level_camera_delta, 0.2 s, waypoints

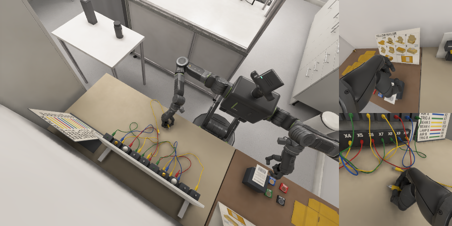R 92 1105 424, 18 85 -50, -94 0 -33, 1, tips 17 34 106, 18 57 108, 7 44 69, -10 40 61, -21 39 55. L 564 784 101, -27 96 -2, -7 0 100, 12, tips 17 -28 107, 17 -66 108, 6 -43 74, -10 -40 66, -21 -39 59. Base. Camera 1105, 8 89 44, 100 -9 0

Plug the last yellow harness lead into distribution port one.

R499486500500500500499t502519489i504482488m500500498r500500498l500500498 L500500500500500500501t500500500i500500500m500499500r500501499l500500499 B500500500
